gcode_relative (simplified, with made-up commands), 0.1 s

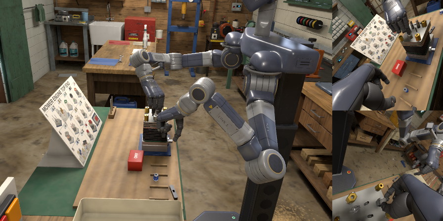R 444 25 213, -1 0 -100, -60 80 1, 1, tips 15 35 124, 16 60 125, 6 44 75, -10 40 66, -21 39 59. L 394 266 223, 0 0 -100, -82 57 0, 19, tips 14 -24 124, 15 -72 125, 6 -44 74, -10 -40 66, -21 -39 60. Base. Camera 456 1158 722, -4 -91 -41, -100 2 6

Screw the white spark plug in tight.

T1 G91 G1 X-0.7 Y0.4 Z0.0 A0.1 B0.1 C0.5 S0.0
T2 G91 G1 X0.0 Y0.6 Z-0.1 A0.0 B0.0 C0.0 S18.9
